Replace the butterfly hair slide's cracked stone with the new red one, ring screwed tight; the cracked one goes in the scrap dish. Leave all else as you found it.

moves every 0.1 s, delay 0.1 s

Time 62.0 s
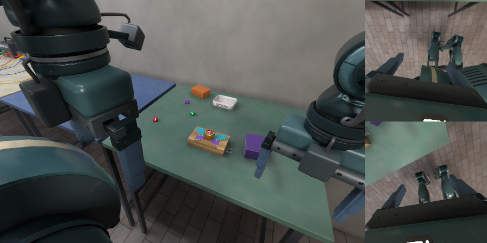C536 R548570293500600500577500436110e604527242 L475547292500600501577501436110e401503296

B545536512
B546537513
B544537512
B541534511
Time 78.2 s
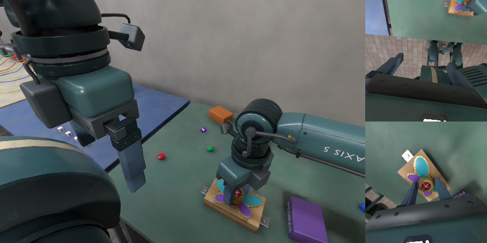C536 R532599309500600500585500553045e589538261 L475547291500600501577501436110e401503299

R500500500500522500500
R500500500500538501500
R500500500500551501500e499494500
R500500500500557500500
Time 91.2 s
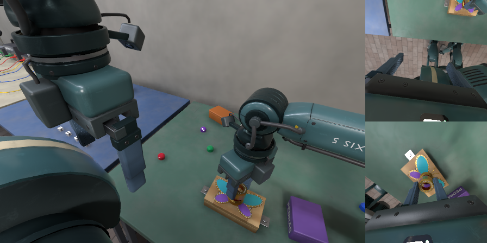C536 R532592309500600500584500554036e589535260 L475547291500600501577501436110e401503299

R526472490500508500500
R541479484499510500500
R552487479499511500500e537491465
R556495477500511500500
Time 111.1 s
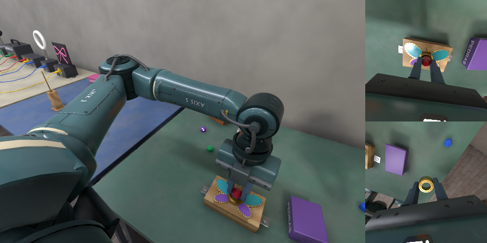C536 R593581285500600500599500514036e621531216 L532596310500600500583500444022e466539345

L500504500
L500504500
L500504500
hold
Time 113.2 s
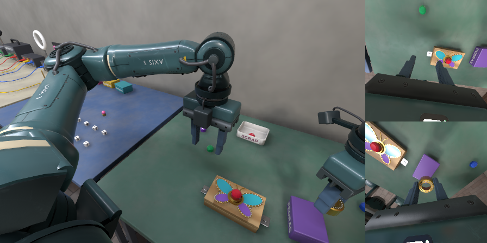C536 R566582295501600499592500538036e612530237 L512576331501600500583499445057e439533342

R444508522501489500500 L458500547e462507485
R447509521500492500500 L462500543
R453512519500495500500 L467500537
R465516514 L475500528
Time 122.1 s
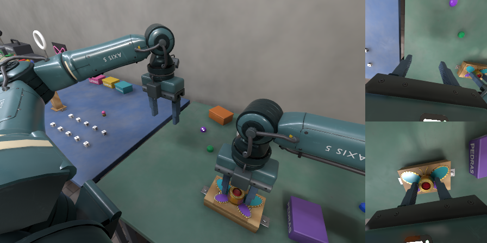C536 R532599309500600500589500455045e589536260 L486576359500600500583500445070e418539333

R500500500500498500460
hold
R500500500500500500500
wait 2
R500500500500510500500
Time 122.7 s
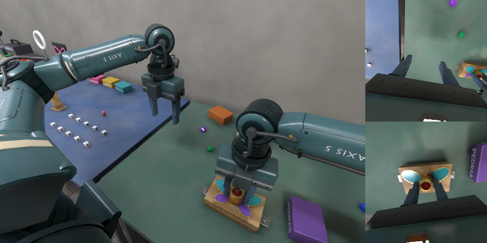C536 R532599309500600500592500460036e589536260 L486576359500600500583500445070e418539333

R500500500500523500500
R500500500500538500500
R500500500500549500500
R500501500500555500500
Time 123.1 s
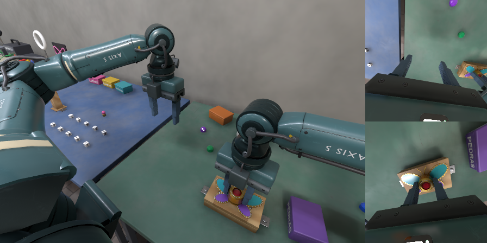C536 R532599309500600500576500435036e589536260 L486576359500600500583500445070e418539333

R500501500500557500500
R500501501500556500500
R500501501500557501500
R500501501500557501500e499492499
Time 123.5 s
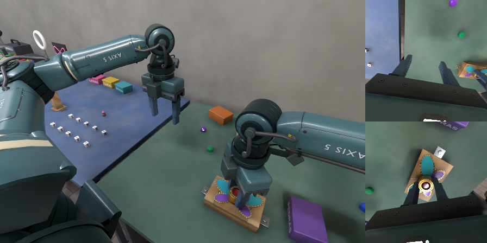C536 R532599309500600500505500400036e588534261 L486576359500600500583500445070e418539333

R500501500500557500500
R500501500500556500500
R500501500500557501500
R500501500500557501500
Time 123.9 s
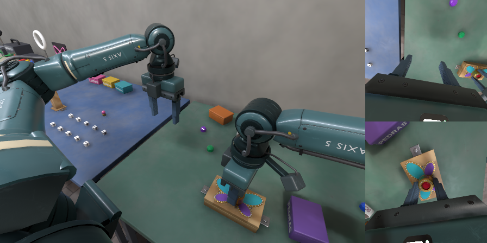C536 R532598309500600500430500429036e587531260 L486576359500600500583500445070e418539333

R500501500500556500500
R500501500500556500500
R500501500500556501500
R500501500500557501500
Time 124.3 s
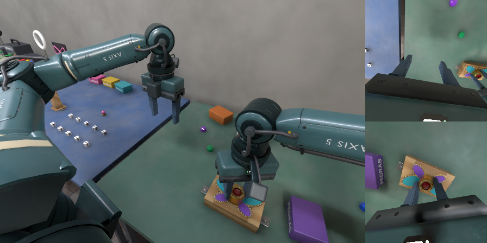C536 R532598309500600500400500503036e587528260 L486576359500600500583500445070e418539333

R500501500500557501500
R500501500500557501500
R500501500500556500500
R500501500500557500500
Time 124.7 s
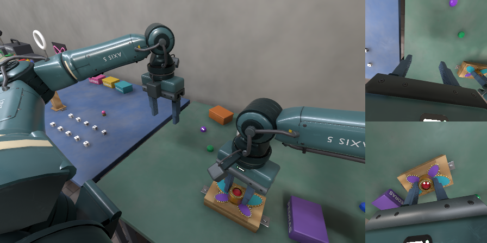C536 R533598309500600500434500575036e586525260 L486576359500600500583500445070e418539333

R500501499501555501500
R500501500501547501500e496489499
R500501500500538500500
R500501500500526500500
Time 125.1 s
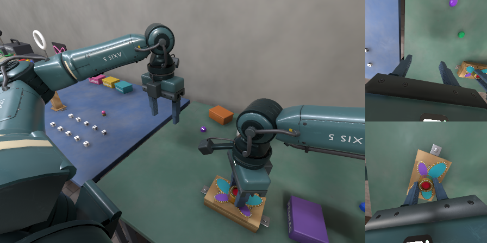C536 R533598309500600500506500600036e584521260 L486576359500600500583500445070e418539333

R500501500500516500510
R500501500500507500509
hold
hold
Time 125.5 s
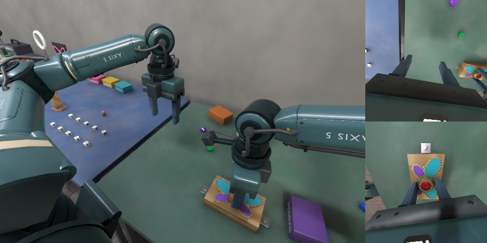C536 R533599309500600499532500595045e583519260 L486576359500600500583500445070e418539333

R500500500501498500500
R500500500501490500500
R500499500500478500500
R500500500500463500500
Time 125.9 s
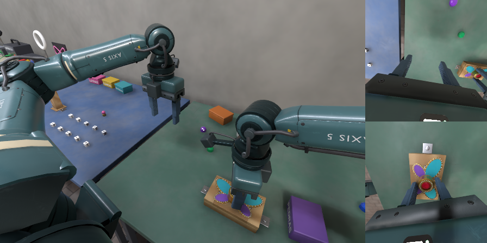C536 R533599309500600500523500597045e583520260 L486576359500600500583500445070e418539333

R500500500500451500500
R500500500500445500500
R500500500500444500500
R500500501500444499500
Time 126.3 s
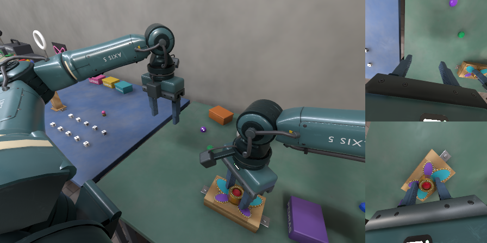C536 R532599309500600500454500589045e585523260 L486576359500600500583500445070e418539333

R500500500500444499500
R499500500500443500500
R500500500500444500500
R500500500500443500500
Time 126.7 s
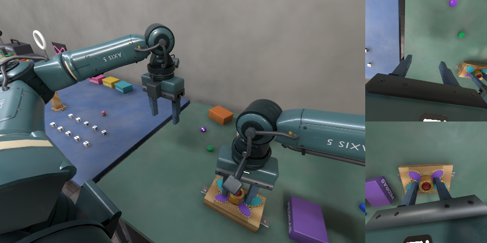C536 R532599309500600500403500526045e587527260 L486576359500600500583500445070e418539333

R500500500500444500500
R500500500501443500500
R500500500501443500500
R500500500500443499500
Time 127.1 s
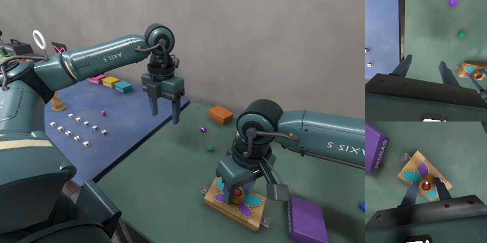C536 R532599309500600500415500447045e588531260 L486576359500600500583500445070e418539333

R500500500500444499500
R499500500500444500500
R500500500500443500500
R500501500500443500500
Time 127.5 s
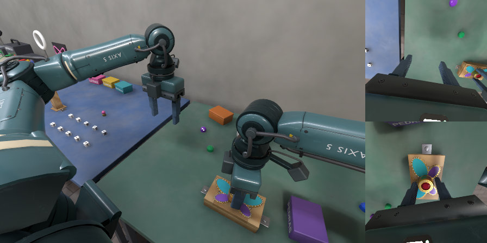C536 R532599309500600500481500402045e588534260 L486576359500600500583500445070e418539333

R500501500500444499500
R500500500500444499500
R499499500500444500500
R500500500500452500500
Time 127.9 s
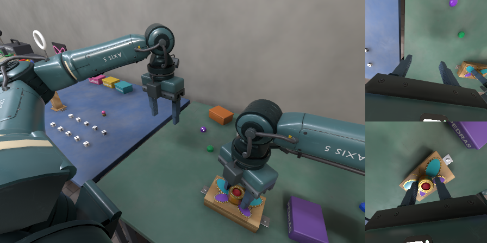C536 R532599309500600500559500419045e588536260 L486576359500600500583500445070e418539333

R500500500500462500500
R500500500500474500500
R500500500500485500460
R500500500500493500460
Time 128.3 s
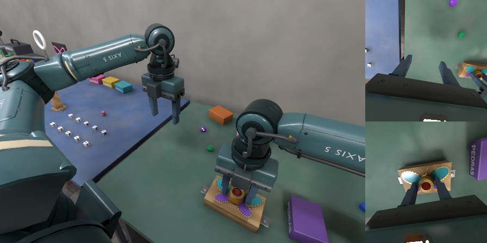C536 R532599309500600500590500457045e589537260 L486576359500600500583500445070e418539333

R500500500500498500460
R500500500500500500464
hold
hold
R500500500500510500500e499495500
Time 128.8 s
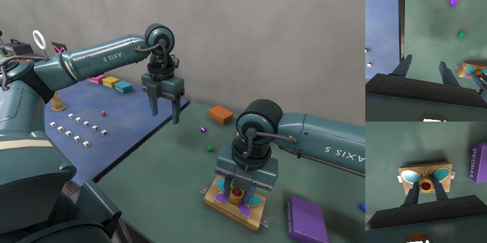C536 R532599309500600500592500460035e589537260 L486576359500600500583500445070e418539333

R500500500500523500500
R500500500500538500500
R500500500500550500500
R500500500500554500500
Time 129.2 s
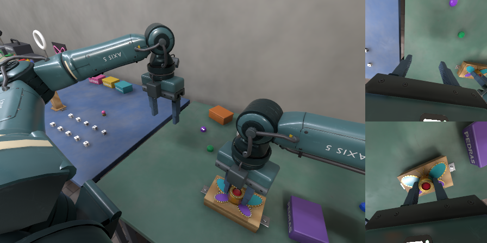C536 R532599309500600500568500427035e589535260 L486576359500600500583500445070e418539333

R500500500500556501500
R500500500500556501500
R500500500500557500500
R499501500500556500500
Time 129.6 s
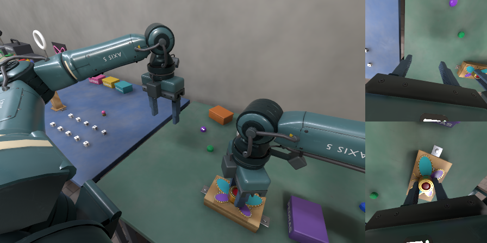C536 R532599309500600500494500400035e588534260 L486576359500600500583500445070e418538333

R500501501500557501500
R500500501500556501500
R500501500500557501500
R500501500500557501500e499491499
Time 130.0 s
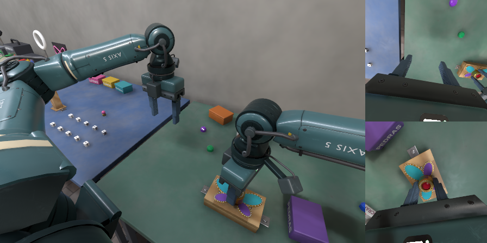C536 R532599309500600500423500437035e588532260 L486576359500600500583500445070e418538333

R500501500500556501500
R500501500500557500500
R500501500500557500500
R500501500500556501500
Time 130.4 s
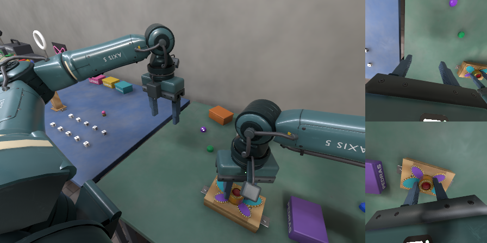C536 R532599309500600500401500514035e587529260 L486576359500600500583500445070e418539333

R500501500500557501500
R500501500500557501500
R500501500500557501500
R500501500500556500500
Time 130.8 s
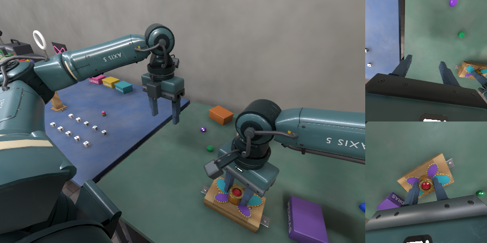C536 R532599309500600500443500582035e586526260 L486576359500600500583500445070e418539333

R500501500500555500500
R500501500500548501500
R500501500501537501500
R500501500501526500500
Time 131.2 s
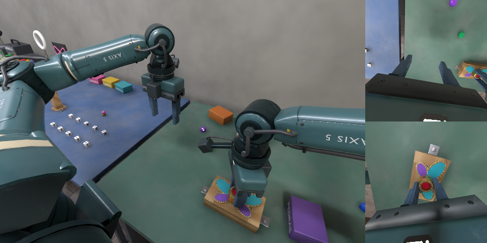C536 R532599309500600499513501599035e584522260 L486576359500600500583500445070e418539333

R500501500500516500510
R500501500500507500509
hold
hold
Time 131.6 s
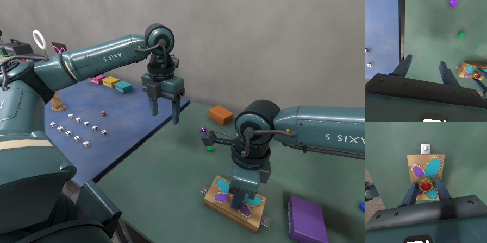C536 R532599309500600500533500594044e583521260 L486576359500600500583500445070e418539333

R500499500500498500500
R500500500500490500500
R500500500500478500500
R500500500500463500500
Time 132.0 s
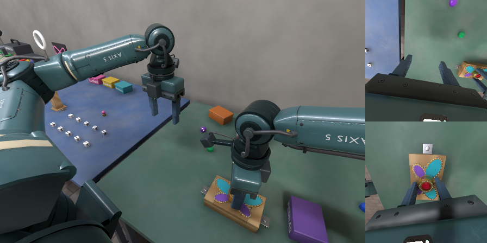C536 R532599309500600500523500597044e584521260 L486576359500600500583500445070e418539333

R500500500500451500500
R500500500500445500500
R500500501500444500500
R500500500501443500500
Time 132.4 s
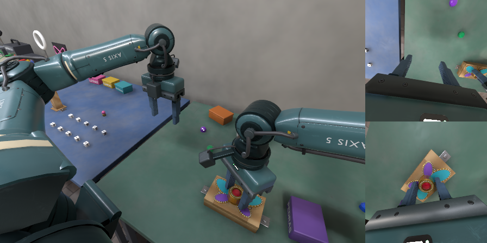C536 R532599309500600500454500589044e585525260 L486576359500600500583500445070e418539333

R500500500501443500500
R500500500500443499500
R500500501500444499500
R500500500500444500500
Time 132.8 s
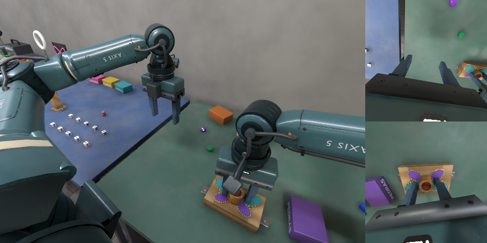C536 R532599309500600500404500526044e587528260 L486576359500600500583500445070e418539333

R500500500500444500500
R500500500500444500500
R500500500500444500500e501503500
R501500500501443500500
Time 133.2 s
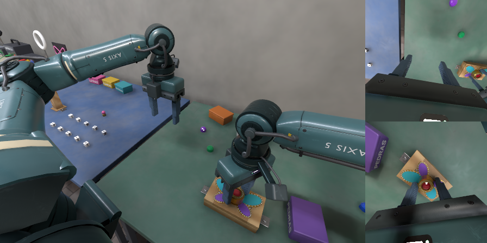C536 R532599309500600500415500448044e588532260 L486576359500600500583500445070e418539333

R500500500501444499500
R500500500500444499500
R499500500500444500500
R500500500500443500500
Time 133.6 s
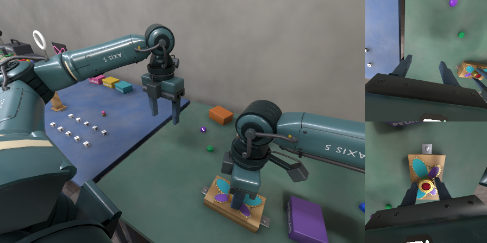C536 R532599309500600500480500402044e588533260 L486576359500600500583500445070e418539333

R500500500500443499500
R500500500500443499500
R500500500500445500500
R500500500500453500500
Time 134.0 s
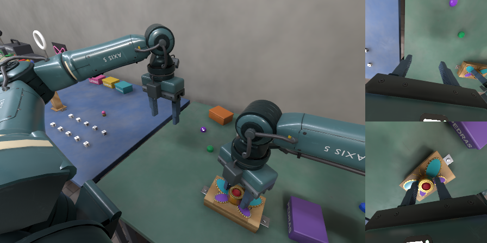C536 R532599309500600500558500419044e588536261 L486576359500600500583500445070e418539333

R500500500500462500500
R500500500500474500500
R500501500500485500460
R500500500500493500460
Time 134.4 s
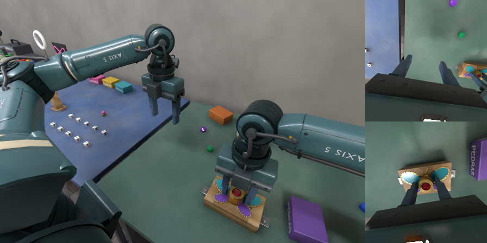C536 R532599309500600500590500456043e589537260 L486576359500600500583500445070e418539333

R500500500500498500462
hold
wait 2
R500500500500510500500
R500500500500523500500
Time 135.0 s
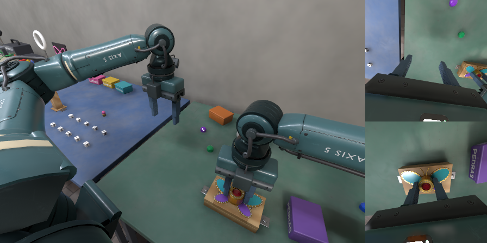C536 R532599309500600500591500459035e589537260 L486576359500600500583500445070e418539333

R500500500500538500500
R500500500500549500500
R500500499500555500500
R500500499500556500500e500493499
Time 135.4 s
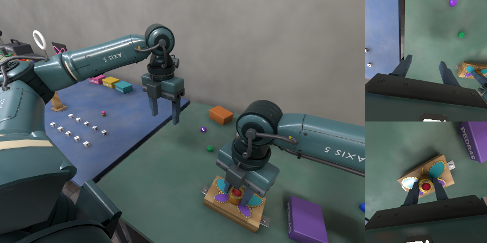C536 R532599309500600500561500420035e589536260 L486576359500600500583500445070e418539333

R500500500500557501500
R500500500500557501500
R500500500500556501500
R500500500500556500500
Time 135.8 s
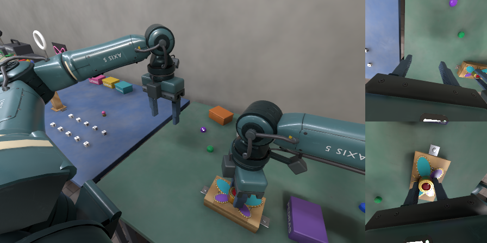C536 R532599309500600500483500401035e588534260 L486577359500600500583500445070e418539333

R500500500500557500500e498493500
R500500500500557501500
R500500500500556501500
R500501500500556501500
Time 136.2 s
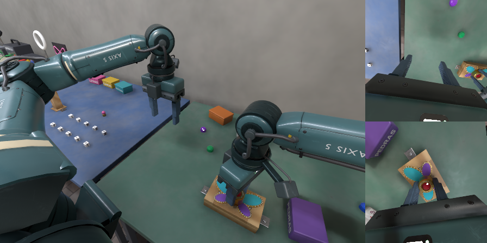C536 R532599309500600500416500445035e588532260 L486577359500600500583500445070e418539333

R500501500500557500500
R500501500500556500500e497489499
R500501500500556501500
R500500500500557501500
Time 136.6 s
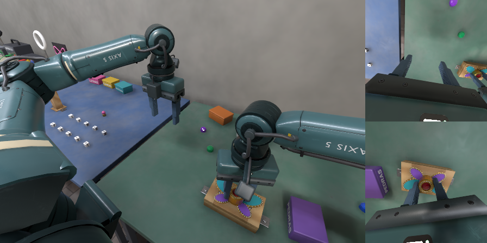C536 R532599309500600500403500524035e587529260 L486577359500600500583500445070e418539333

R499501500500557500500
R499501500500556500500
R499501500500556500500
R500501500501555501500
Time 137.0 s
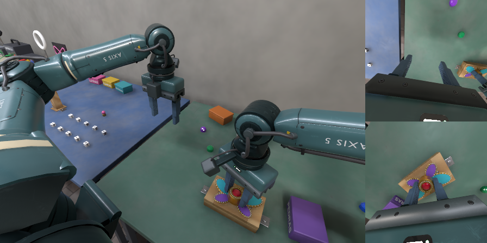C536 R532599309500600500451501587035e585525260 L486576359500600500583500445070e418539333

R500501500501548501500
R500500500500539500500
R500500500499527500500
R500500500500517500500
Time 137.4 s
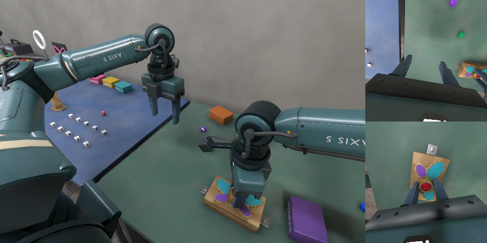C536 R532599309500600500518500598036e584522260 L486576359500600500583500445070e418539333

R501500500500510500500
hold
hold
R500500499500501500510
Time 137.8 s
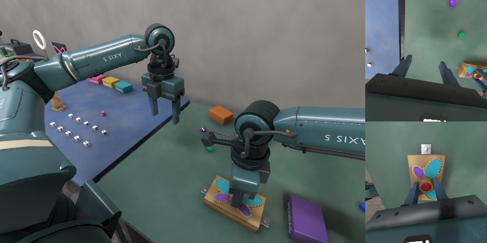C536 R532599309500600500531500595036e583521260 L486576359500600500583500445070e418539333

hold
hold
hold
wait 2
R500496501
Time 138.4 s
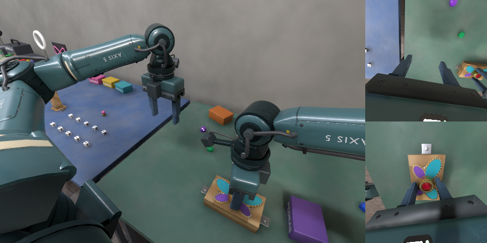C536 R532599309500600500532500595046e583521260 L486576359500600500583500445070e418539333

R500489501
R500478500500500500540
R500468500500500500540
R500463500500500500536
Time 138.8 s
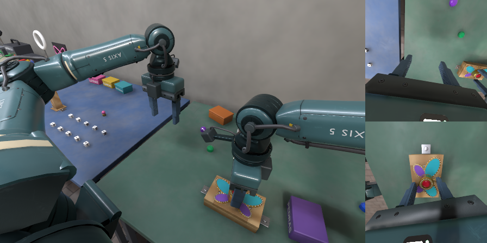C536 R532595309500600500532500595054e584519259 L486576359500600500583500445070e418539333

R500463500
R500470499
R500479499
R500488500
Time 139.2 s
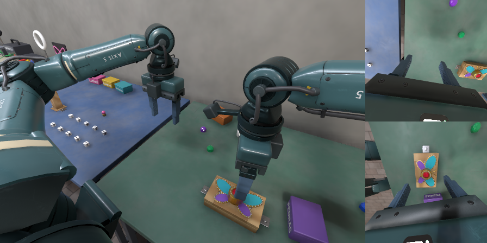C536 R532580309500600500532500595090e583512256 L486576359500600500583500445070e418539333

hold
R500499500
hold
hold
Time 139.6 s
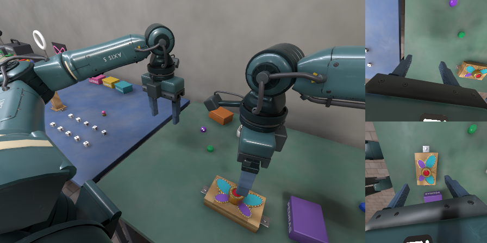C536 R532577309500600500532500595090e583511255 L486576359500600500583500445070e418539333

hold
hold
hold
hold
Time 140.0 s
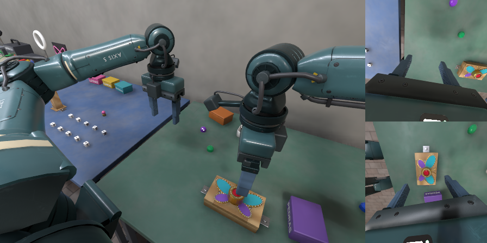C536 R532577309500600500532500595090e583511255 L486576359500600500583500445070e418539333

hold
hold
hold
hold
